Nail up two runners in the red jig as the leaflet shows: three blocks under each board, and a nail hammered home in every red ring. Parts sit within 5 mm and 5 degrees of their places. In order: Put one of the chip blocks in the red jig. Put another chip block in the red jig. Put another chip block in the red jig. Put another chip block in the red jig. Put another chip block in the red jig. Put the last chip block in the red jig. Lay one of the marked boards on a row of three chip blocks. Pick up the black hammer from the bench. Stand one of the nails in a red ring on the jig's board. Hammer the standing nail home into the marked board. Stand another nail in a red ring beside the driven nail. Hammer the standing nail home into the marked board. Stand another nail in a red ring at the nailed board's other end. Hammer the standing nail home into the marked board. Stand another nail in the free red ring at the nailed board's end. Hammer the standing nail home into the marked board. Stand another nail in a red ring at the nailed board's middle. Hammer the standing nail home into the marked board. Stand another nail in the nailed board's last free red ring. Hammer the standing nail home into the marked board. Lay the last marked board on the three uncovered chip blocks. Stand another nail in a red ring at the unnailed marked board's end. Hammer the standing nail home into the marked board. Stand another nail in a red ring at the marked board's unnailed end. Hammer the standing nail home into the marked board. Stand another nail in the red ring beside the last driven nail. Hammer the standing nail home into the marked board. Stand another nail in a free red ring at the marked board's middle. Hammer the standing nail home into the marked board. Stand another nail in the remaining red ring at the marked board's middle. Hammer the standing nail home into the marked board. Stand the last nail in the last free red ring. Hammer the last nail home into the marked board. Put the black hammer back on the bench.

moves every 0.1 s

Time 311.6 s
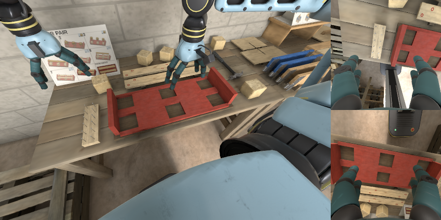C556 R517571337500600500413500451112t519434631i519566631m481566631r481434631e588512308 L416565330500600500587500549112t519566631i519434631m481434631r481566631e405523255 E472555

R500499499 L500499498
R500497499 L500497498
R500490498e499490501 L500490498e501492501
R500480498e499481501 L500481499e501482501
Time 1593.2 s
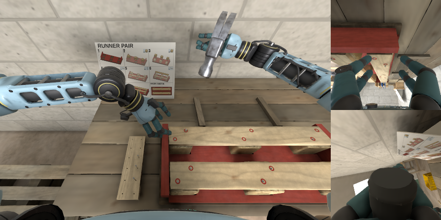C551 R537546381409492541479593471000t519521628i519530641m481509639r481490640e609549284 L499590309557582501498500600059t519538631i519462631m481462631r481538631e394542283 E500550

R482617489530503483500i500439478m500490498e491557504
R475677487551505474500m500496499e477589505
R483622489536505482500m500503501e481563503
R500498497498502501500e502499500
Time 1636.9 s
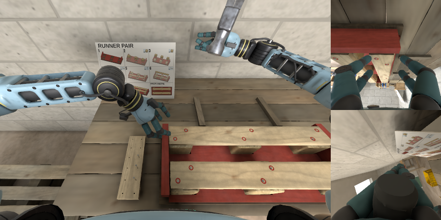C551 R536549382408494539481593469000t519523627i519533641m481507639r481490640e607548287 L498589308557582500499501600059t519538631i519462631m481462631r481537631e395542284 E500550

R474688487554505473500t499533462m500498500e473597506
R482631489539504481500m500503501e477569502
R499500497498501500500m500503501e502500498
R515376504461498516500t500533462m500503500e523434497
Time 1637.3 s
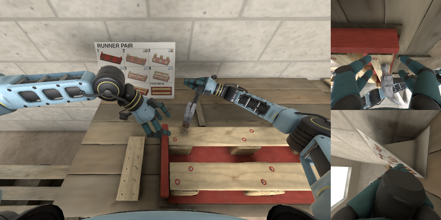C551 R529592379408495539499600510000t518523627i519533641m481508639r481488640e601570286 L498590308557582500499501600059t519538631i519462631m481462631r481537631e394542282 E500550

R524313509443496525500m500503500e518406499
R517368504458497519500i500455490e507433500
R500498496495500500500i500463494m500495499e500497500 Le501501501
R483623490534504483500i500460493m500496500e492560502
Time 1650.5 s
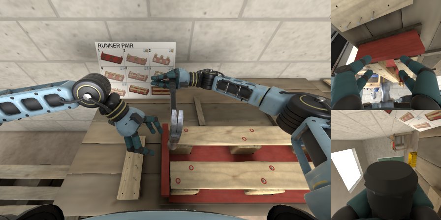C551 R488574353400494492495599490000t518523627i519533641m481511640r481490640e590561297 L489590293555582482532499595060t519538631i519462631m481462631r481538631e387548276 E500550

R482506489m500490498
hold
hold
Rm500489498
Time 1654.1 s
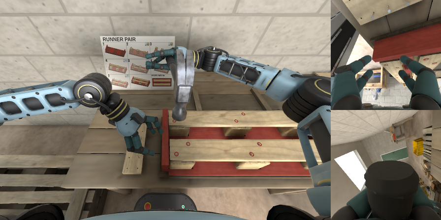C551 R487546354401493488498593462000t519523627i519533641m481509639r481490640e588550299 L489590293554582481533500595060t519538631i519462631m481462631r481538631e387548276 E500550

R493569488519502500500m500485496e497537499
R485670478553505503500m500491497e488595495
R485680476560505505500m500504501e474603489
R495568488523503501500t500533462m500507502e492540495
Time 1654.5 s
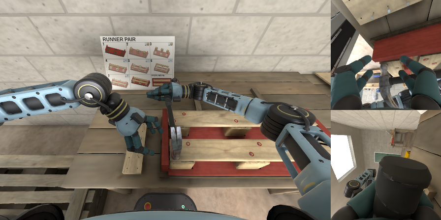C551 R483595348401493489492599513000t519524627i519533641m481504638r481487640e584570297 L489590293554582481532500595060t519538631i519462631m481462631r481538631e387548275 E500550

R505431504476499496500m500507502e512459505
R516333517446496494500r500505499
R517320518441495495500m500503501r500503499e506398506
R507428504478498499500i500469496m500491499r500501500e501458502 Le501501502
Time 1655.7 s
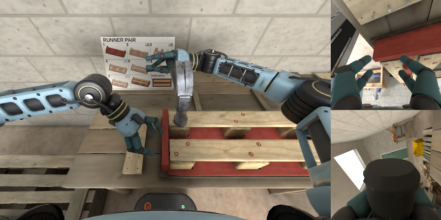C551 R487548354401493488497593464000t518525626i519536641m481515640r481488640e588551299 L489591293554582481533500595060t519538631i519462631m481462631r481538631e387548276 E500550

R494565488521502501500i500449490m500490499r500502500e498535499
R485667479555506504500i500446488m500496499e488595495
R485679476561506506500i500443487e475604488
R495567487524503502500t500531463i500441485m500501500r500499500e492540494
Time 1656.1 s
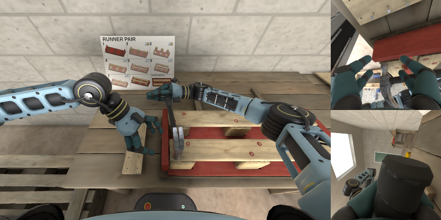C551 R483594348401492489490598515000t518525625i519537641m481511640r481483641e584570297 L489590293554582481532500595060t519538631i519462631m481462631r481538631e387548275 E500550

R505431503477499497500i500441484m500501500r500503499e513460504
R515334515449496494500i500439484r500511498
R517319518443495495500i500439483
R507427505475498497500i500466495m500492499e503458501
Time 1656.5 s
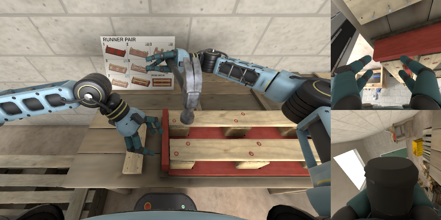C551 R487547353401493488498593464000t518524626i519534641m481518641r481490639e588551299 L489590293554582482533500595060t519538631i519462631m481462631r481538631e387548276 E500550

R494564489521502501500i500463494m500492499r500499500e498535498
R485667479555506505500i500459493m500494499e488593494
R485677475561506506500i500453492r500502500e476602488
R495567486524503502500i500450491r500500501e492539495
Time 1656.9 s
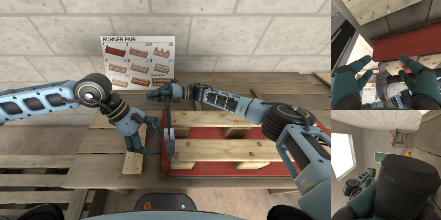C551 R483594347401492489491598516000t518527624i519538641m481512640r481487640e584570297 L489590293554582481532500595060t519538631i519462631m481462631r481537631e387548276 E500550

R505431504477499497500t501529464i500447490m500497499e513460504
R515334517448495494500i500444488r500507499e520405509 Le501500500
R517320519443494494500i500441486e507398505 Lr500501500
R507426504475497497500i500463496m500488499e502458502 Le501498501
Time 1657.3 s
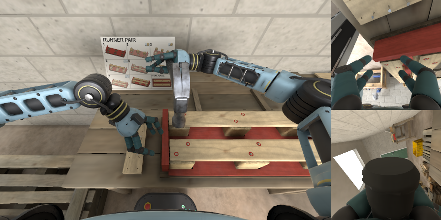C551 R487548353401493488498593465000t519525625i519536641m481516640r481490640e589550299 L489590293554582481533500595060t519538631i519462631m481462631r481538631e387549276 E500550

R495564488520502501500t500531464i500460494m500489498e498536499
R485667478555505505500i500456494m500493499e488596494
R486678476561506506500i500453493m500499500e475603489
R494567488524503502500i500449491e491540494
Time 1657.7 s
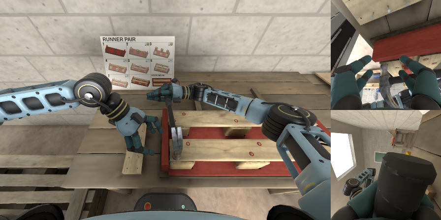C551 R483594347401492489491598515000t519527625i519538641m481510640r481486640e585570297 L489590293554582481532500595060t519538631i519462631m481462631r481538631e387548275 E500550

R504446502481499497500i500447490m500501500e512469502
R510420507474499495500i500443488r500504499e517450507
R510463507484500495500i500441486m500499500r500504499e506472505
R505503505i500440485m500495499r500502500
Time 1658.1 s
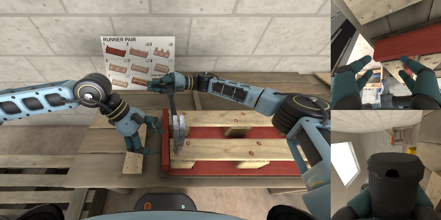C551 R486578350401496489497600493000t519525625i519536641m481516641r481489640e588562299 L489590293554582482532500595060t519538631i519462631m481462631r481538631e387548277 E500550

Ri500440484m500495499
R500501500497500498500t500531463i500440483m500491498
Ri500440483m500489498
R500497497495500497500i500439482m500492499r500499500
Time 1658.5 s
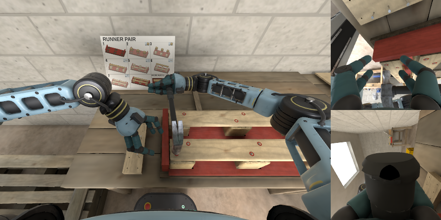C551 R486579350401496489497600494000t519524626i519535641m481515640r481490640e588562298 L489590293554582482533500595060t519538631i519462631m481462631r481538631e388548276 E500550

R501497498494500497500
Rm500491498
R500498499494500498500i500440482m500489498r500501500
Rm500488498r500501500
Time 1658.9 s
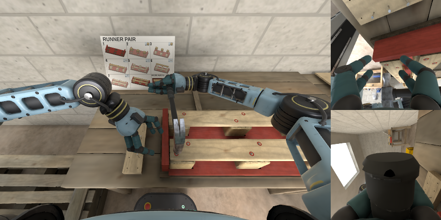C551 R486579350401497489498600492000t519524626i519534641m481515640r481489640e588562298 L489590293554582481532500595060t519538631i519462631m481462631r481538631e387548276 E500550

R500498499495500498500m500489498
Rm500487497
Rm500486497r500499500
Rm500487497r500500499
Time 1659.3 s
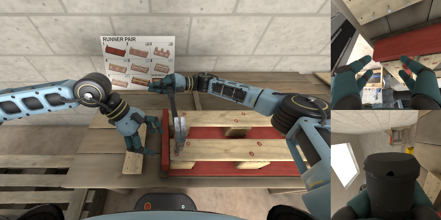C551 R486579351401497489498600491000t519524626i519534641m481511640r481490640e588562298 L489590293554582481533500595060t519538631i519462631m481462631r481538631e387548276 E500550

hold
Rt499532463
R501499499m500489497r500499500
Rr500500501
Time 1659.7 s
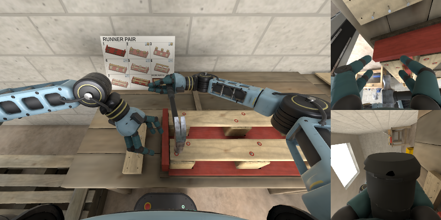C551 R486579351401497489498600491000t518524626i519534641m481509639r481490639e588562298 L489590293554582481533500595060t519538631i519462631m481462631r481538631e387548276 E500550

Rr500501500
Rr500501500
Rt500532463m500491497
Rm500492498r500499500
Rm500493498 L497500500500500501500t500488500i500512500m500512500r500488500
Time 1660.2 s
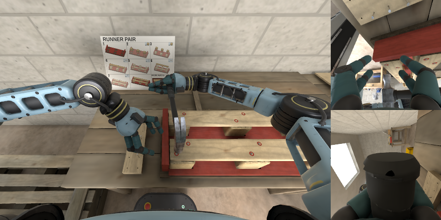C551 R486579351401497489498600491000t518524626i519534641m481507638r481490639e588562298 L489590293554582481532500595060t519538631i519462631m481462631r481538631e387548276 E500550

Rm500494499 L490500503501500502500
L478501509502500505500t500488500i500512500m500512500r500488500
L465502516503501508500t500488500i500512500m500513500r500488500
L454504521504501510500t500488500i500512500m500513500r500488500
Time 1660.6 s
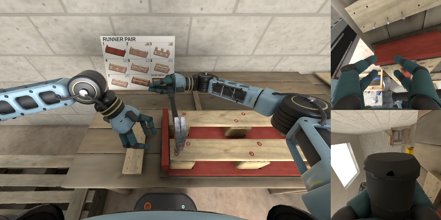C551 R486579351401497489498600491000t518524626i519534641m481510640r481490639e588562298 L482590296550585483533500594031t519523631i519475631m481476631r481524631e385547273 E500550

L448504524505501511500t500494500i500510500m500506500r500495500
L446504525505501512500t500496500i500505500m500505500r500495500
L446504525505501513500t500497499i500503499m500504499r500496499
R505496499494501498500 L446504525505501513500t500492497i500508497m500511496r500489497
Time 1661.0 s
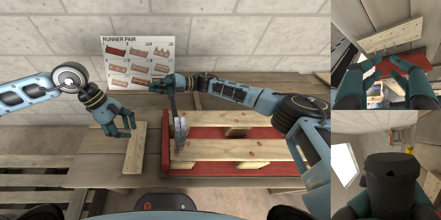C551 R487579351401497489498600491000t518524626i519534641m481511640r481490639e588562298 L464592304539591487534499594014t519515631i519484631m481484631r481517631e381548266 E500550

R513493501493503498500t501532463 L446504525505501513500t500499500i500501500m500501500r500498500
R527486504490506498500 L446504525505501513500t500502501
R542479508488510498500 L447504524505502513500
R554473510486513498500 L447504524505502513500e498496494
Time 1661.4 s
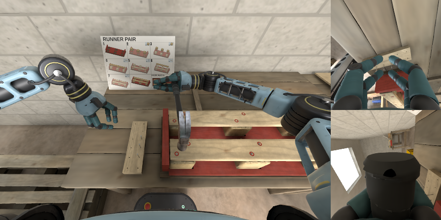C551 R494576353400497496498599486000t519524626i519534641m481511640r481490639e595560295 L444594313525596491535499594012t519514631i519486631m481486631r481514631e379548261 E500550

R559471511485514499500t500532463 L447504524505501513500
R560470512484514499500 L446504525505501513500
R560470512484514499500 L445505525505501513500
R549475510486511499500 L455504521504501511500
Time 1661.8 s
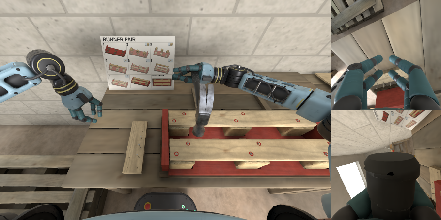C551 R515566358401498514494596473000t519524626i519534641m481510640r481490639e608554285 L425596322511599496537500593012t519514631i519486631m481486631r481514631e378547259 E500550

R529485505490507500500 L473502512
R511493501 L489500504502500504500
hold
Rt499532463
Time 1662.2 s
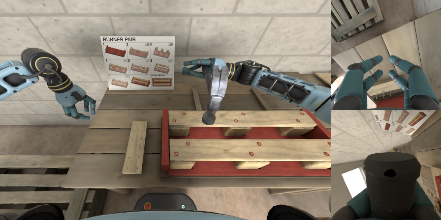C551 R522563360402498521492595469000t519524626i519534641m481510640r481490639e612552281 L418597325505600498537500593012t519514631i519486631m481486631r481514631e378548259 E500550

hold
R500497498e498496503 L500497499
R500491499e498490503 L501491499e501491502
R500483499496500500500e498482503 L501484499e501484502
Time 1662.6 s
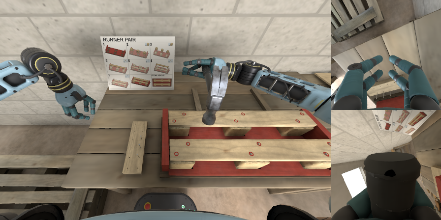C551 R522562360402498520492595469000t518524626i519534641m481510640r481490639e612552281 L418596325505600498537500593012t519514631i519486631m481486631r481514631e378547259 E500550

R500479498t500532463e498478502 L500480499e501480502
R500482498495500500500e498481502 L500483498e501483502
Re498488503
hold
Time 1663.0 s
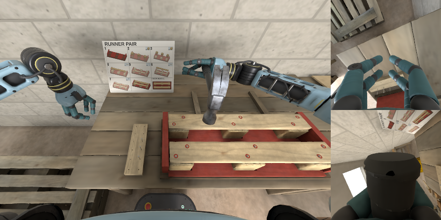C551 R522562360402498520491595469000t518524626i519534641m481510640r481490639e612552282 L418597325505600498537500593012t519514631i519486631m481486631r481514631e378547259 E500550

hold
hold
L500499499
Rm500492498
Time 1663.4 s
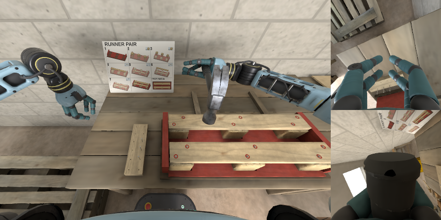C551 R522562360402498520491595469000t518524626i519534641m481510640r481490639e612552281 L418597325505600498537500593012t519514631i519486631m481486631r481514631e378547259 E500550

B500498501
B501492506
B502482513
B503470521
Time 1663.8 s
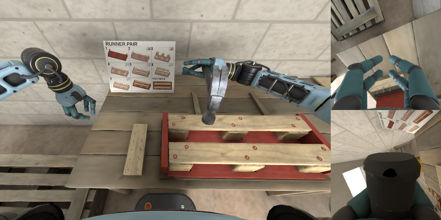C551 R522562360402498520492595469000t518524626i519534641m481510639r481490639e613552282 L418597325505600498537500593012t519514631i519486631m481486631r481514631e379547259 E500550

B504459527
B506450534
Rt501532463m500492498 B508443539
B508437544
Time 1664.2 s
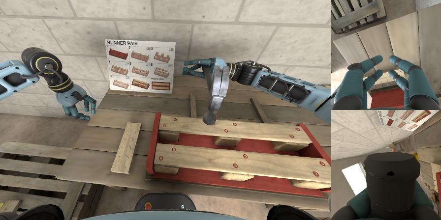C551 R522562360402498520491595469000t519524626i519534641m481509639r481490639e612552282 L418597325505600498537500593012t519514631i519486631m481486631r481514631e378547260 E500550

B509433546
Rt500532463m500493499 B509432547
B509432547
B509434546
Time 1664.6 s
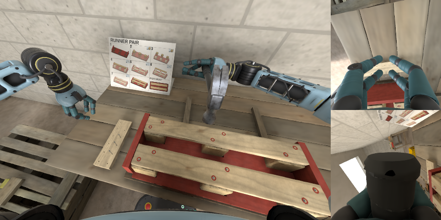C551 R522562360402498520491595469000t519524626i519534641m481512640r481490639e612552282 L418597325505600498537500593012t519514631i519486631m481486631r481514631e378547259 E500550

Rm500492498 B509437543
R499499499496500500500m500492498 B507444539
B506451534
B505460527
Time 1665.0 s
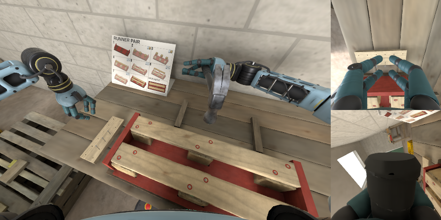C551 R522563360402497520491595469000t519524626i519534641m481514640r481490639e611552281 L417596325505600498537500593012t519514631i519486631m481486631r481514631e377547259 E500550

Rm500490498 B503471520
B502482513
hold
Rm500490498
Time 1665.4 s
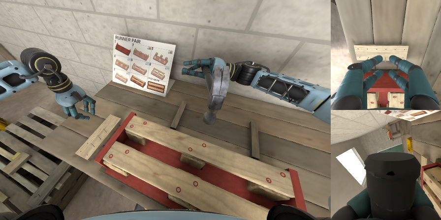C551 R522562360402497520491595469000t519524626i519534641m481513640r481490639e611553282 L417596325505600498537500593012t519514631i519486631m481486631r481514631e377547259 E500550

Rt499532463m500490498
hold
hold
hold
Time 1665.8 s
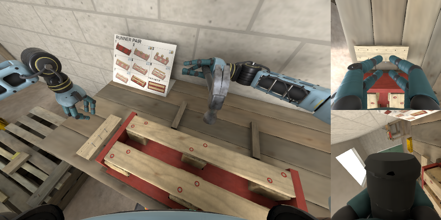C551 R522562360402497520491595469000t518524626i519534641m481514640r481490639e612553281 L418597325505600498537500593012t519514631i519486631m481486631r481514631e378547259 E500550

hold
Rm500488497
Rt500532463
hold
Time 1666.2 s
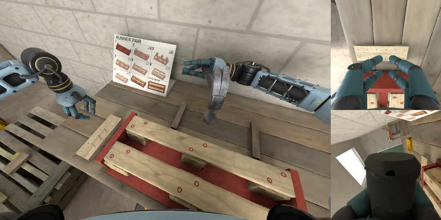C551 R522562360402497520491595469000t518524626i519534641m481511640r481490639e612553281 L418597325505600498537500593012t519514631i519486631m481486631r481514631e378547259 E500550

Rm500488497
Rm500488497 L502503498
L504510497
L508523495
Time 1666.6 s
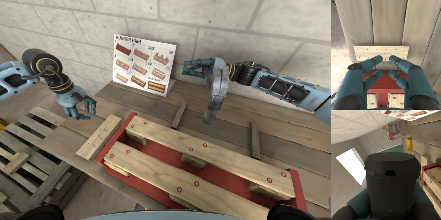C551 R522562360402497520491595469000t518524626i519534641m481508639r481490639e612553281 L418598325505600498537500593012t519514631i519486631m481486631r481514631e378547259 E500550

Rm500491498 L512536493
L514543492
Rm500492498 L512543492
L509537494
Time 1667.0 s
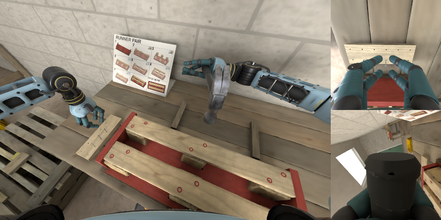C551 R522562360402497520491595469000t518524626i519534641m481510640r481490639e612553281 L422612323505600498537500593013t519514631i519486631m481486631r481514631e378551260 E500550

L505530496
L502524498
Rm500492498 L500521499
Rt501532463 L500517498
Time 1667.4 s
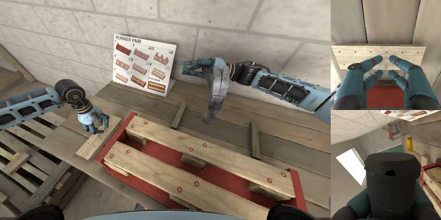C551 R522562360402497520491595469000t518524626i519534641m481509639r481490639e612553281 L424622323505600498537500593013t519514631i519486631m481486631r481514631e379553261 E500550

Rm500493498 L500510499
hold
hold
Rt500532463m500492498 L500499498500501500500
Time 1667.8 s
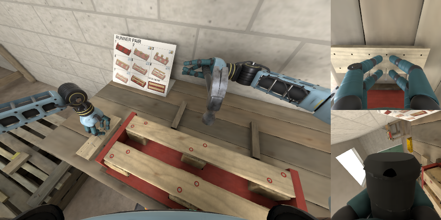C551 R522562360402497520491595469000t519524626i519534641m481509639r481490639e612553281 L424624323505600498537500593013t519514631i519486631m481486631r481514631e379554261 E500550

Rm500493499
Rm500494499
L500499499
Rm500492498
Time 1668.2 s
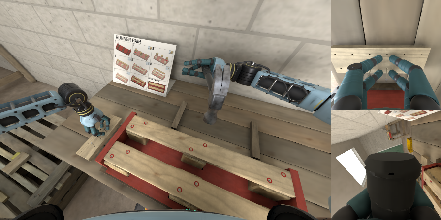C551 R522562360402497520491595469000t519524626i519534641m481513640r481490639e612553281 L424624322505600498538500592013t519514631i519486631m481486631r481514631e379554261 E500550

Rm500492498
hold
Rt499532463m500490498 L500499499
hold
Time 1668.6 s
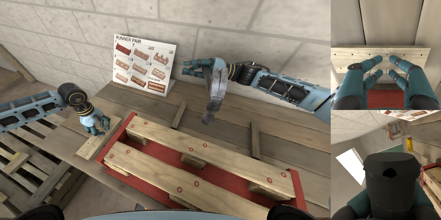C551 R522562360402497520491595469000t519524626i519534641m481512640r481490639e612553281 L424624322505600498538500592013t519514631i519486631m481486631r481514631e379554261 E500550

Rm500489498
Rm500490498 L500499499
Rm500488497
hold
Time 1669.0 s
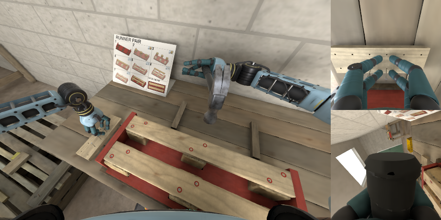C551 R522562360402497520491595469000t518524626i519534641m481511640r481490639e612553281 L424624323505600498538500592013t519514631i519486631m481486631r481514631e379554261 E500550

Rt500532463 L500499499
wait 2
Rm500493498
hold
L500500499
